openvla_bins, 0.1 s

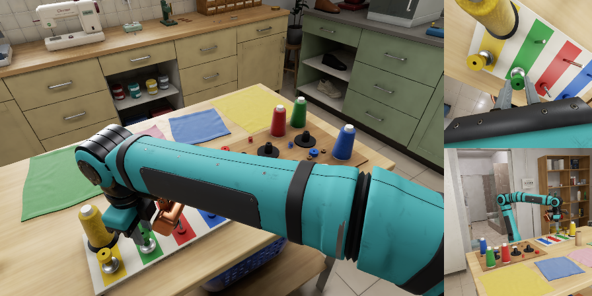R -173 186 585, 5 78 63, 29 -61 73, 25. Camera 579, -6 -78 -63

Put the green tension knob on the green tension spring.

128 128 128 127 117 119 93
